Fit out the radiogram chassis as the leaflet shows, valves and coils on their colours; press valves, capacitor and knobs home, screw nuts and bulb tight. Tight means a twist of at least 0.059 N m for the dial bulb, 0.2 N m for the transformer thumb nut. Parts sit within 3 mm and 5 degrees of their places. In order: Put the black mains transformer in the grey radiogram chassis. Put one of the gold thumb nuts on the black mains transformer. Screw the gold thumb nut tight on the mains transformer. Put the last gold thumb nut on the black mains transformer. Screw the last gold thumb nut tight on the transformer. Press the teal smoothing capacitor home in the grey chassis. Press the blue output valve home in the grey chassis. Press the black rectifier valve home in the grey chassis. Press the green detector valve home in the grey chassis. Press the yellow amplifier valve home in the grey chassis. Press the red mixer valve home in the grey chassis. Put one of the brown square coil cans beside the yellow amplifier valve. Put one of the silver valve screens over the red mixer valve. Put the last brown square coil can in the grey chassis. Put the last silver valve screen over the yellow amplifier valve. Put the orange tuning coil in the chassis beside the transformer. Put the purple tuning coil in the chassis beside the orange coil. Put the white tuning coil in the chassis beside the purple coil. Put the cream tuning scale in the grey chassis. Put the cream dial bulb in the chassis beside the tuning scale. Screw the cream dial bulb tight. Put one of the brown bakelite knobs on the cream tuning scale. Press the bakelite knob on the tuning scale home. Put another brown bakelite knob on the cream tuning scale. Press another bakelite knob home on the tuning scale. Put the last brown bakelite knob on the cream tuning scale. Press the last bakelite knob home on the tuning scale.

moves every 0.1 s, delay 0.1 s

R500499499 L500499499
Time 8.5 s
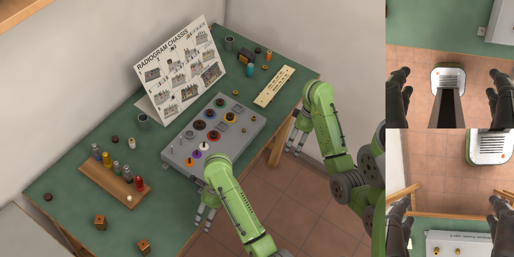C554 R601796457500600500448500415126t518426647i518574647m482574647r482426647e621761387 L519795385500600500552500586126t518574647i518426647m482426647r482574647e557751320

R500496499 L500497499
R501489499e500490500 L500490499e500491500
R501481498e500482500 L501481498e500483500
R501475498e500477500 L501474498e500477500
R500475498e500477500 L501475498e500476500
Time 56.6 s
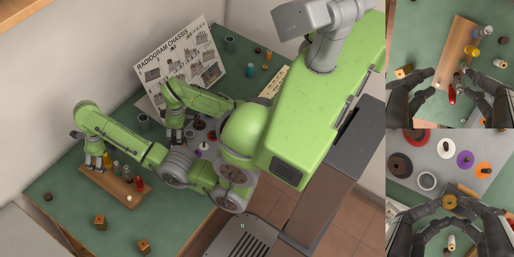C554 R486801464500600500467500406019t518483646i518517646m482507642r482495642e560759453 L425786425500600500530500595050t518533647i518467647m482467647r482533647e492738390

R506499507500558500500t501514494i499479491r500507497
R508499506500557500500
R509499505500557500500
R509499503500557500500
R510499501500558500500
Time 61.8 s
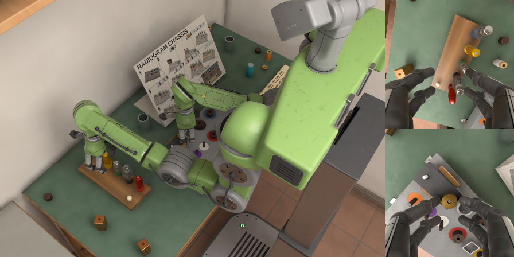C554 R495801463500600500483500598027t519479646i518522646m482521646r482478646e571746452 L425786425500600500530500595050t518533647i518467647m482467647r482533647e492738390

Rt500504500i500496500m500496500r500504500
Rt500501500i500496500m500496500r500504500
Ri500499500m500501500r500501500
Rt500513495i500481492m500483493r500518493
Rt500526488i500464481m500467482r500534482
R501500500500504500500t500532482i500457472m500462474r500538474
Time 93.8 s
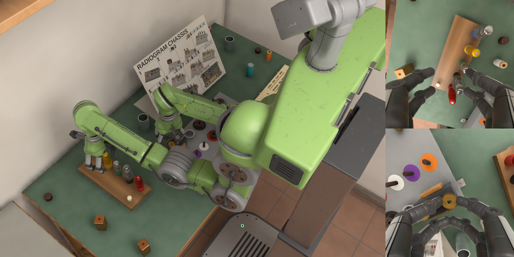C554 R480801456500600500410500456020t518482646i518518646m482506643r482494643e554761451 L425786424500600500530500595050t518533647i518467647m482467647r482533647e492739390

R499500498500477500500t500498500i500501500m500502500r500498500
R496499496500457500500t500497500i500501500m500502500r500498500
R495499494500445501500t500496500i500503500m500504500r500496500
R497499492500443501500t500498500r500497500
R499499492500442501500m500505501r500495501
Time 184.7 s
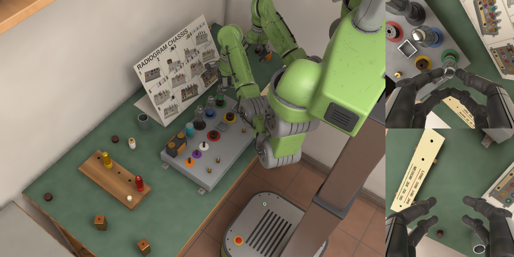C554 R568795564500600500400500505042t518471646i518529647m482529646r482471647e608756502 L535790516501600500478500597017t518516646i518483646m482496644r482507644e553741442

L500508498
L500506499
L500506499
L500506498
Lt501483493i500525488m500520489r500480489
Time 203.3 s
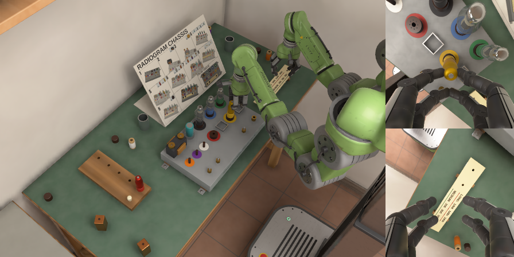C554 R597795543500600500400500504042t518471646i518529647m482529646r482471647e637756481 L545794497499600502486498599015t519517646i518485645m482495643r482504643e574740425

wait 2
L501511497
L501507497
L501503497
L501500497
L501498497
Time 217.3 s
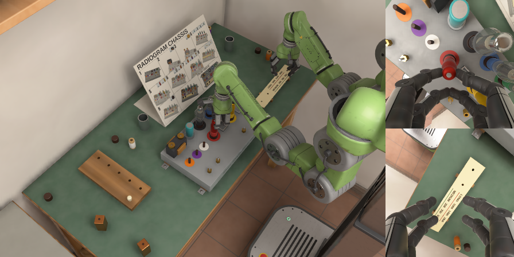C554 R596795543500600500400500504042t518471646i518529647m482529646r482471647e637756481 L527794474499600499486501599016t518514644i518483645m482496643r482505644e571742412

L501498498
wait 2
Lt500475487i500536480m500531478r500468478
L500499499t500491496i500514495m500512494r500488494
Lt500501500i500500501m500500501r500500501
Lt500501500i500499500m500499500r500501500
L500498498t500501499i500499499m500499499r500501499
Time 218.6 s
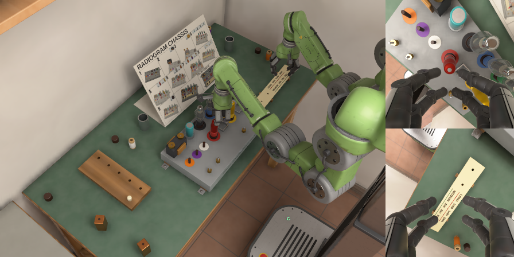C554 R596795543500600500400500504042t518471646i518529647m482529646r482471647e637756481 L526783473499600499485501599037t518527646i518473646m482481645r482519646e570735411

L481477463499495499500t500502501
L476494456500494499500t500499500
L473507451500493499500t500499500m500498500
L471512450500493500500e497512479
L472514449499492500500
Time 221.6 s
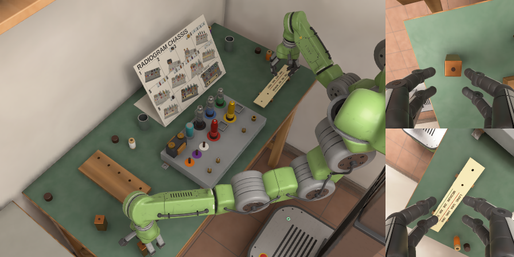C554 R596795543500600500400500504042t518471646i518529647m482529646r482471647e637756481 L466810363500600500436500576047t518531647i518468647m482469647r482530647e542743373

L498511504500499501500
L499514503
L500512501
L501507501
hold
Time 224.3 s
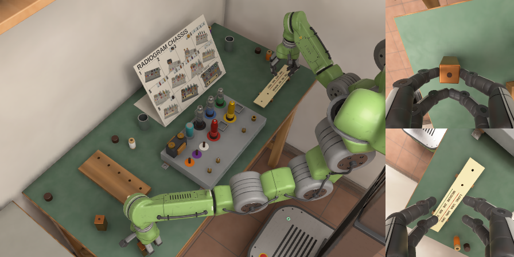C554 R596795543500600500400500504042t518471646i518529647m482529646r482471647e637756481 L465816364500600500435500576025t518520646i518479646m482494641r482504641e541744374

L503476503t500479491i500531486m500514493r500486493
L506456507t500479492i500530487m500513494r500488494
L512448517500499500500t500480492i500529488m500512494
L518452528r500489494
L524462538500498499500t500481493i500528489m500511495r500490495
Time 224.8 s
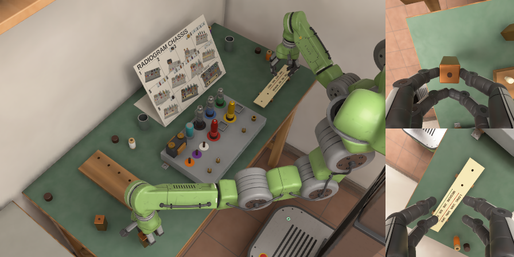C554 R596795542501600500400501504042t518471646i518529647m482529646r482471647e637756481 L468798371499600500434499575026t518520646i518478646m482494642r482504641e546741376

L527471544i500527489m500510495
L529478547500498499500t500482493r500491495
L530479548500498499500t500483493i500526490m500509496r500492496
L530480548500498499500t500483494i500524491m500508497r500493497
L530480548500498499500t500484494m500507497
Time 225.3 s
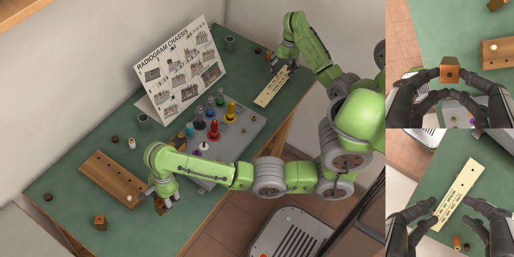C554 R596795543501600500400501504042t518471646i518529647m482529646r482471647e637756481 L482785394498600499432499573026t518520646i518478646m482493642r482505641e558739385

L530480548r500494497
L530480548501498499500t500485494i500523491m500506497
L530482548501498499500i500522492r500495498
L531483549501498499500t500485495
L531484550500498499500
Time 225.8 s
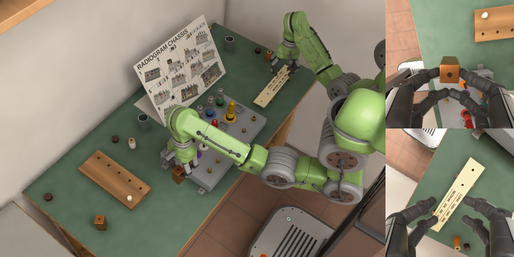C554 R596795543500600500400500504042t518471646i518529647m482529646r482471647e637756481 L496776419498600499429499571026t518520646i518478646m482493642r482505642e565737391

L531485549500498499500
L531487549500498499500t500486495i500521493m500505498r500495498
L531488549501498499500
L531490549501498499500i500520493m500504498r500497498
L531491549501498500500t500487495i500519493m500503498
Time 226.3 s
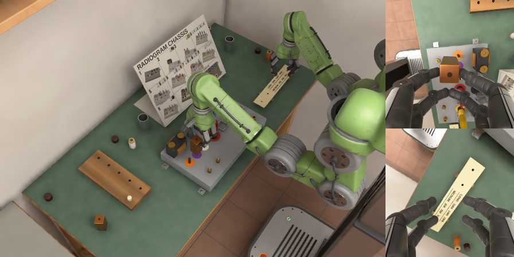C554 R596795543500600500400500504042t518471646i518529647m482529646r482471647e637756481 L511770445499600499427500568026t518521647i518478647m482493642r482505642e568733399

L531493549501498500500m500503499r500498499
L531494549501498500500r500497499
L531495549501498499500i499520493m500504498r500496498
L530496549501498500500e502491527
L530497549501498500500
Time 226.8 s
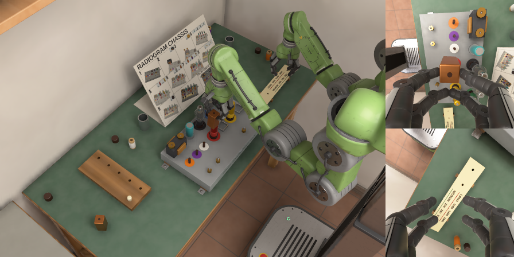C554 R596795543500600500400500504042t518471646i518529647m482529646r482471647e637756481 L526767470499600499424500565026t518521647i518478647m482493642r482506642e569731412

L531498549501498500500
L531499549501498500500
L530499549501498500500
L529499548501498500500
L529502546502498500500
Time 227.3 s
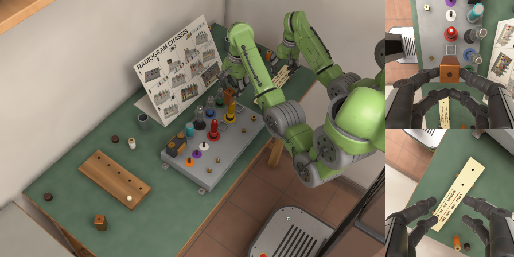C554 R596795543500600500400500504042t518471646i518529647m482529646r482471647e637756481 L539767494499600498422500563026t518521647i518478647m482493642r482506642e570729426

L526512541502498500500
L522523534502498500500
L514536522
L508544512
L503545503
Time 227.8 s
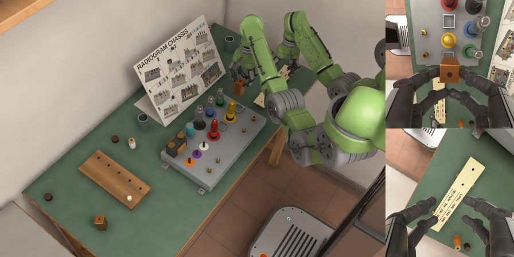C554 R597795543500600500400500504042t518471646i518529647m482529646r482471647e637756481 L550778512499600498420500560026t518521647i518478647m482493642r482506642e573731441

L500538500
L499528498
L499519498
L499510498t501486495i499521492m500505498
hold
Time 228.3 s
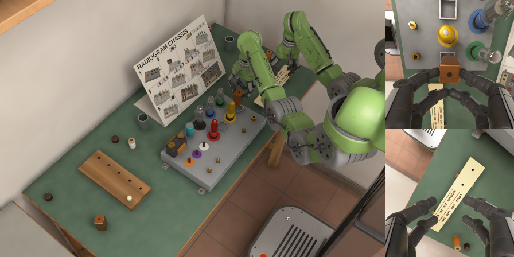C554 R597795543500600500400500504042t518471646i518529647m482529646r482471647e637756481 L551794513499600499420500561026t518521647i518478647m482493642r482506642e574740440

L500499498
hold
Li499520492m500504498
hold
L500499497
L499499497
hold
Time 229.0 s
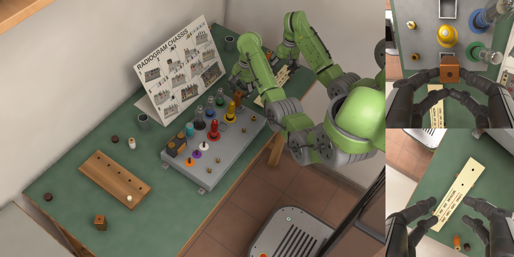C554 R597795543500600500400500504042t518471646i518529647m482529646r482471647e637756481 L550794513499600500420499561026t519521647i518478646m482493642r482506642e574740439

hold
hold
L503502496
L505505495501501500500
L504507495
L502505497
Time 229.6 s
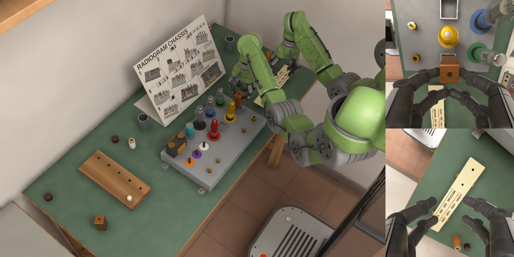C554 R597795543500600500400500504042t518471646i518529647m482529646r482471647e637756481 L551796512499600500421499561026t519521647i518478646m482493642r482506642e575742438

hold
hold
hold
L500501498
L501502498500500499500
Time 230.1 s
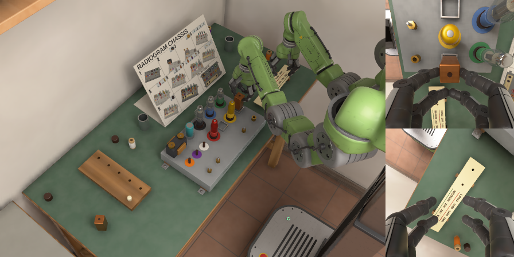C554 R597795543500600500400500504042t518471646i518529647m482529646r482471647e637756481 L552797512499600501421499561026t519521647i518478646m482493642r482506642e575742437

L501503498
L500502499
L500503499
L500502499
L501502499
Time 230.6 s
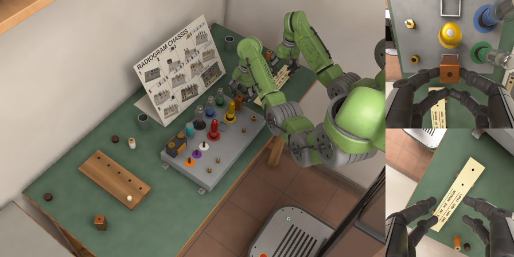C554 R597795543500600500400500504042t518471646i518529647m482529646r482471647e637756481 L552799512500600500421500561026t519521647i518478646m482493642r482506642e575743437

L501502498
L501505498
L500507498
hold
hold
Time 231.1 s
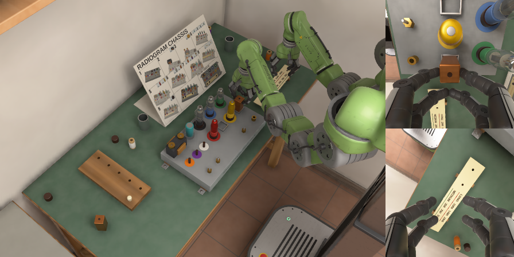C554 R597795543500600500400500504042t518471646i518529647m482529646r482471647e637756481 L552802512500600501421500561026t519521647i518478646m482493642r482506642e575743437

Lt499485495i501521493m500505498r500495498
hold
Lt500489496i501516495m500504498r500496498
R501500500 L500501498t500496499i500506499m500501500r500499500
R502500501 L501502498t501501500i500499500m500499500r500501500
L501501498t500501500m500499500r500501500
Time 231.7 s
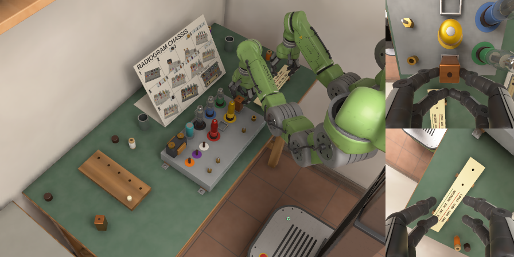C554 R597795543500600500400500504042t518471646i518529647m482529646r482471647e637756481 L552802512500600501421500561028t519521647i518477647m482492642r482506642e575743437

Lt500502500i500499500m500498500r500502500
R500499499 L500498499t500502500i500498500m500498500r500503500
L500495498t500505499i500495499m500492501r500509501
L500480498t500509500i500491500m500483503r500518504
L499465495t500506500i500494500m500483503r500518504
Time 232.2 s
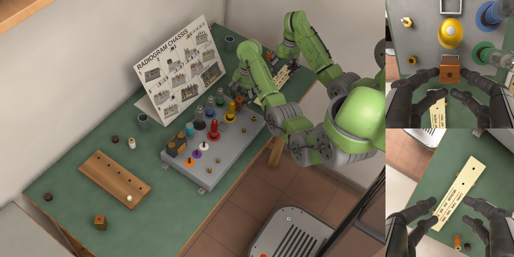C554 R597796544500600500400500504042t518471646i518529647m482529646r482471647e637756482 L552801511500600500421500561037t519526646i518473646m482487643r482513643e575743437

L498458489i500497500m500487502r500514502
L497462481500501500500m500493501r500508501
L495466472m500496501
L494468465499501500500
L494472463499501500500
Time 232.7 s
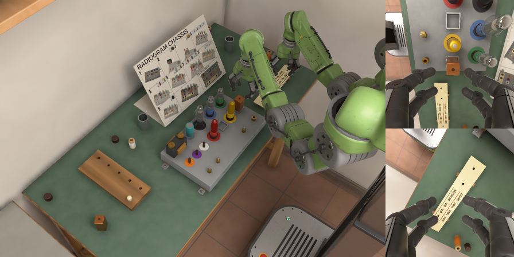C554 R597796544500600500400500504042t518471646i518529647m482529646r482471647e637756482 L550783503500600502421499562046t519531647i518469646m482470646r482530646e575741430

L494476466m500499500
L495486471499501499500
L496496477498501499500
L497505485
L498509493
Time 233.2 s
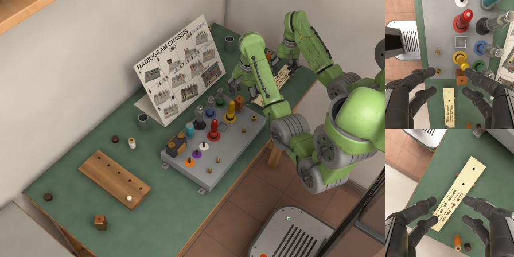C554 R597795544500600500400500504042t518471646i518529647m482529646r482471647e637756482 L548775489500600501423499563046t519531647i518469646m482469646r482530646e576739421

L500507497
hold
hold
hold
hold
L500500499
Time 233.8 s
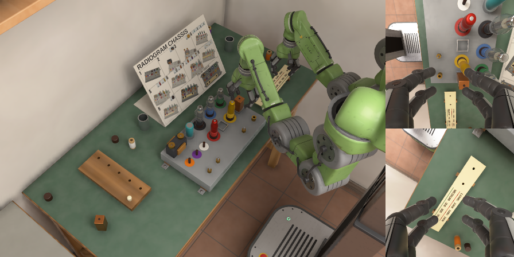C554 R597795544500600500400500504042t518471646i518529647m482529646r482471647e637756482 L548777488500600500423500563046t519531647i518469646m482469646r482530646e576740420

L500500499 B505500500
B515500500
B528500500
L496501501500500500500 B538500500
B546500500
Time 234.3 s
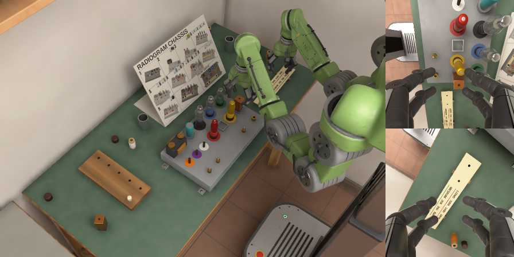C554 R590795549500600500400500504042t518471646i518529647m482529646r482471647e629756488 L541777493500600501423499563046t519531647i518469646m482469646r482530646e568740426

B550501500
B552501500
L501499498 B550500500
B545500500
B538500500
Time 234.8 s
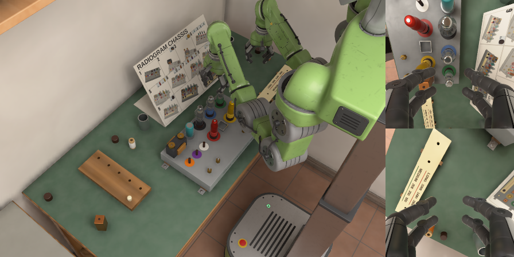C554 R568796565501600500400501504042t518471646i518529647m482529646r482471647e609756502 L519778509500600500423500563046t519531647i518469646m482469646r482530646e548740441

B529501500
B518500500
hold
hold
hold
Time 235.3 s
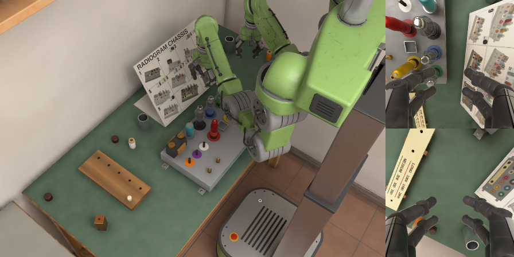C554 R562796569501600500400501504042t518471646i518529647m482529646r482471647e603756507 L513778514500600500423500563046t519531647i518469646m482469646r482530646e542740446

hold
hold
hold
hold
hold
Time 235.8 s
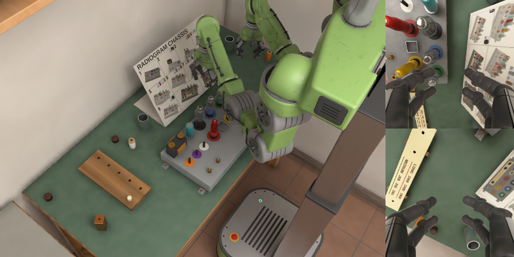C554 R562796569501600500400501504042t518471646i518529647m482529646r482471647e602756507 L513778514500600500423500563046t519531647i518469646m482469646r482530646e541740446

hold
hold
L496480497
L488464496
L474461494
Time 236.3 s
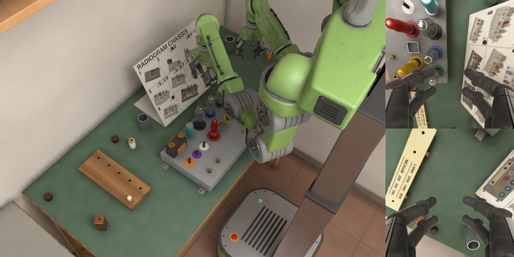C554 R563795569500600500400500504042t518471646i518529647m482529646r482471647e602756507 L511770513500600501423499563046t519531647i518469646m482469646r482530646e540735446

L463474490500501500500
L454487487
L450497485500501500500
L447502483500501500500
L445503482500502501500
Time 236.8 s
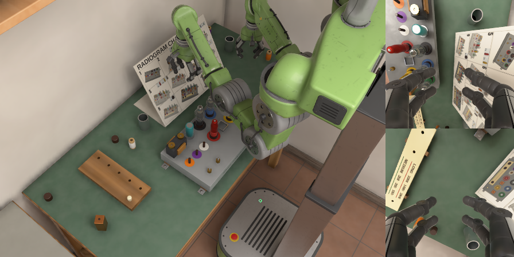C554 R562795569500600500400500504042t518471646i518529647m482529646r482471647e603756507 L488764507501600501424500565046t519531647i518469646m482469646r482530646e529728447

L445504481
L446504480500501501500
L447506479
L450511479500501501500
L456523481
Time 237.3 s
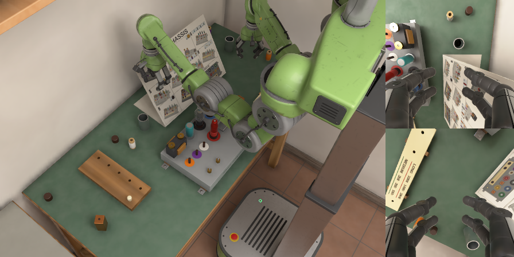C554 R562795569500600500400500504042t518471646i518529647m482529646r482471647e603756507 L464767498501600500425501566046t519531647i518469646m482469646r482530646e518726446

L465536485
L479548490
L490553495501500501500
L498555498
L502554499
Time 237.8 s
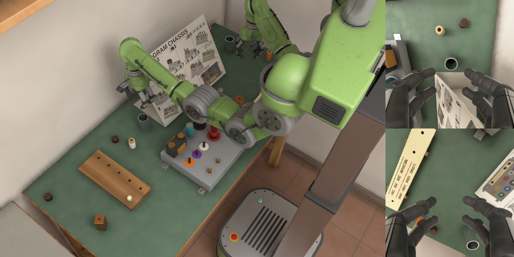C554 R562795569500600500400500504042t518471646i518529647m482529646r482471647e603756507 L450791493501600500426501567046t519531647i518469646m482469646r482530646e510736444

L503548499
L502539500
L502528500
L502519500
L502509500
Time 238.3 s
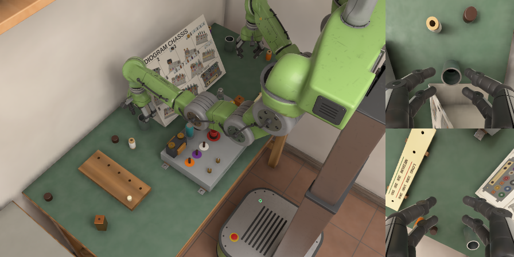C554 R562795569500600500400500504042t518471646i518529647m482529646r482471647e603756507 L450809493501600500425501567046t519531647i518469646m482469646r482530646e510742444

hold
L502500499
hold
L501501499
L500507501
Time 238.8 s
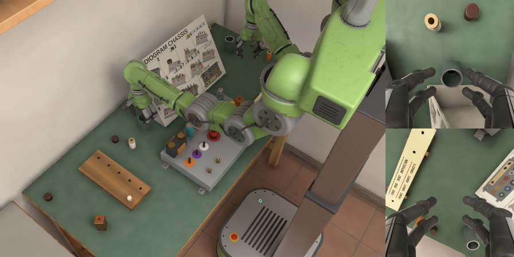C554 R562795569500600500400500504042t518471646i518529647m482529646r482471647e603756507 L451810493500600500425500567046t519531647i518469646m482469646r482530646e511743444

L500514503
L501516502
L502513501
L502507499500501501500
hold
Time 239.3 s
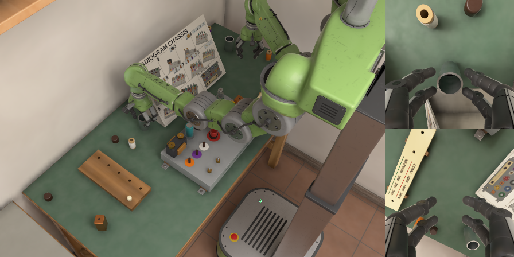C554 R562796569500600500400500504042t518471646i518529647m482529646r482471647e603756507 L451817494500600500426500567046t519531647i518469646m482469646r482530646e510743445

hold
hold
hold
hold
L500500499
L500500500
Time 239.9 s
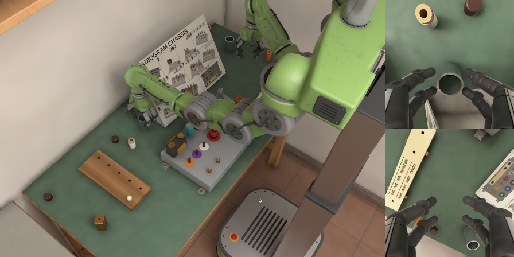C554 R562795569500600500400500504042t518471646i518529647m482529646r482471647e603756507 L451817494500600500426500567046t519531647i518469646m482469646r482530646e510743445

hold
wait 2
Lt500494500i500505500m500505500r500495500
Lt500489500i500511500m500511500r500489500
Lt500488500i500512500m500512500r500489500
Lt500496499i500505499m500505499r500495499
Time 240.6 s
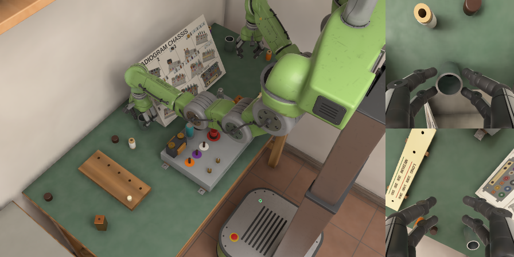C554 R562795569500600500400500504042t518471646i518529647m482529646r482471647e603756507 L451817494500600500426500567031t519523647i518476647m482476646r482524646e510743445

Lt500485494i500521492m500520492r500480492
Lt500476488i500534483m500534483r500466483
L503487498500499500500t499473487i500537480m500537480r500463480
L505466496500497500500
L511450492500493500500t499474487i500537480m500536480r500463480
